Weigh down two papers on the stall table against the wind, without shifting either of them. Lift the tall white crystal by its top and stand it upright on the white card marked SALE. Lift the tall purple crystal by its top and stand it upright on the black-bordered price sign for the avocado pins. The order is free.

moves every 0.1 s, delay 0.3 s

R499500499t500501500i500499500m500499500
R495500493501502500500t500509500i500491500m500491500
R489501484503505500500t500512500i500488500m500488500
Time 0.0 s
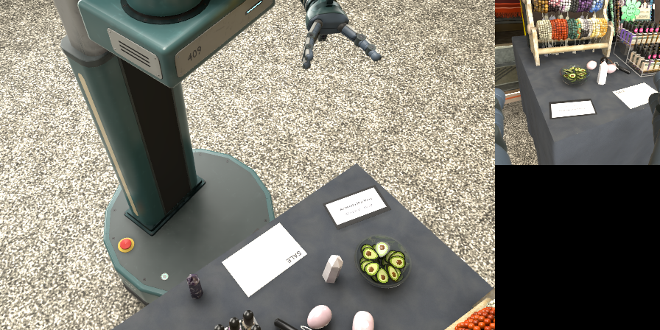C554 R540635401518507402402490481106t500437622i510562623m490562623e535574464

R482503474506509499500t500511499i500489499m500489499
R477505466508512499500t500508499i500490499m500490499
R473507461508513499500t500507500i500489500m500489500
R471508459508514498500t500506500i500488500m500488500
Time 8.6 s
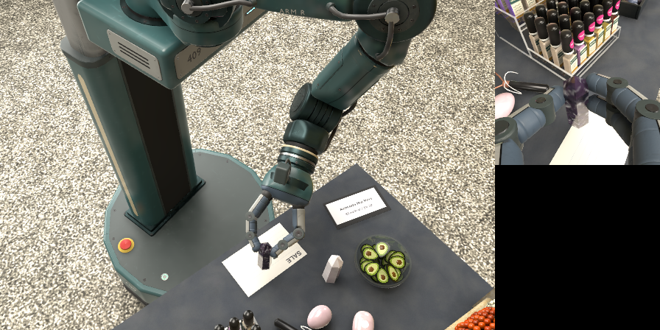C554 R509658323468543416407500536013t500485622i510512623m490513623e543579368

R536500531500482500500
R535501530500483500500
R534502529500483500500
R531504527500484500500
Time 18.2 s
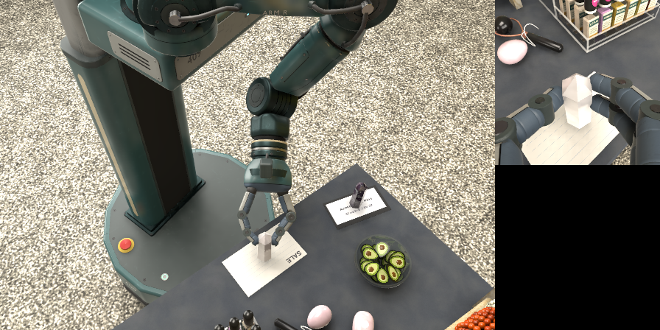C554 R506666329494547412400500507016t500485622i510515623m490515623e535588382

R499505500
R499508500
R499508500
R499507500
hold
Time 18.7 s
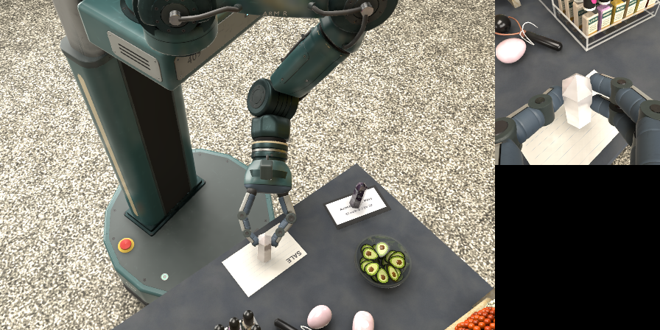C554 R506667329494547412400500507016t500485622i510515623m490515623e535589382

hold
hold
R499500500t500506498i500495499m500495498
Rt500501500i500499500m500499500
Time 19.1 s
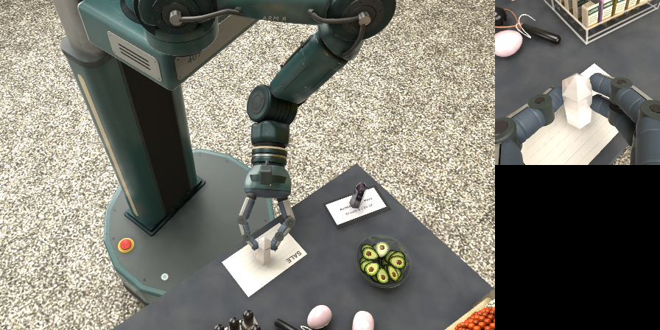C554 R506670329494547412400500507016t500485622i510515623m490515623e535592382

Rt500498500i500501500m500502500
Rt500497500i500503500m500503500
Rt500497500i500504500m500504500
Rt500494500i500506500m500506500
Ri500505500
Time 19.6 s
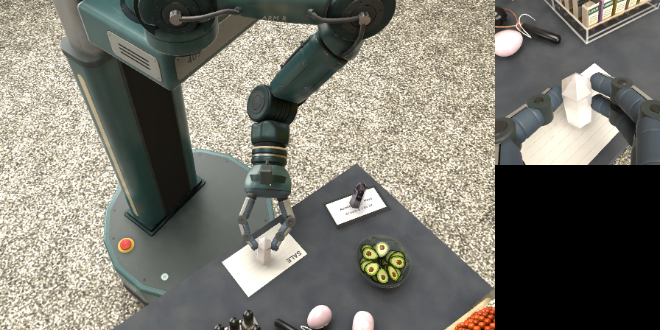C554 R506670329494547412400500507020t500482622i510516623m490517623e535592382

Ri500504500
hold
hold
R499495502t500492500i500508500m500508500
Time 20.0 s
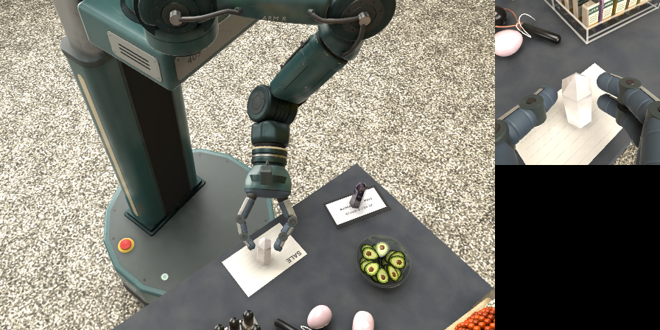C554 R506670329494547412400500507030t500477622i510522623m490522624e535592382

R499486505t500484500i500516500m500516500
R500477508t500483500i500517500m500517500
R500470510501500500500t500488500
R500468511502500500500e497463514
R500470510e491463513
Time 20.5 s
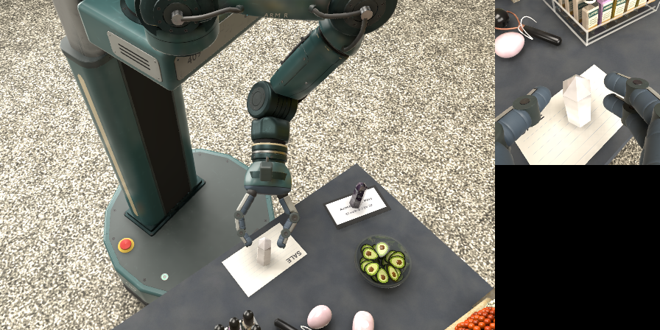C554 R506666331494547412400500507052t500466622i510532624m490532624e536587385

R499475508501500500500
R499481506501500500500i500501500e489474506
R500487504e488480502
Re495492501
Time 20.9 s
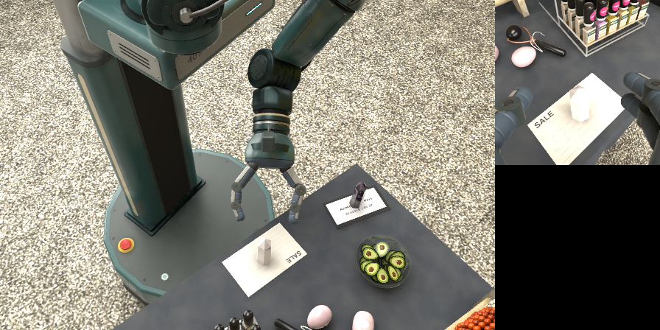C554 R507655335494549413400500507068t500458622i510541623m490541624e534575390

R498499500
hold
hold
hold
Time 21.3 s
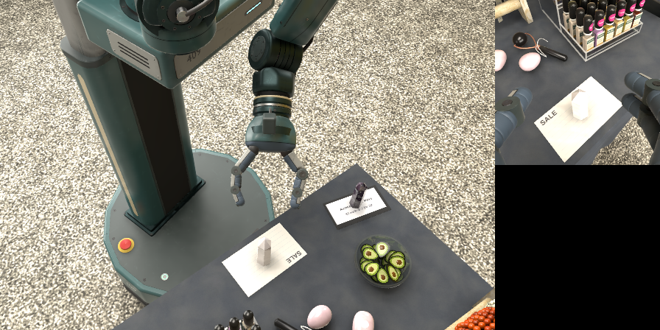C554 R507649337494550414400500507069t500458622i510541623m490541624e530567392

hold
hold
hold
hold
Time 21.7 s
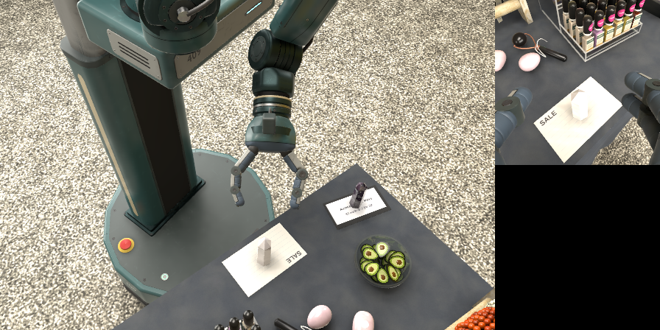C554 R507649337494550413400500507069t500458622i510541623m490541624e530567392

hold
hold
hold
hold
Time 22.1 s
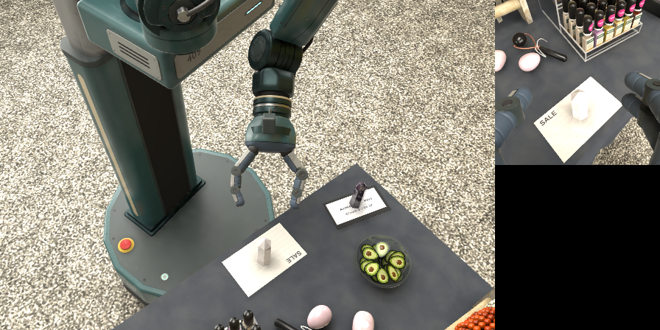C554 R507649337494550413400500507069t500458622i510541623m490541624e530568392

done
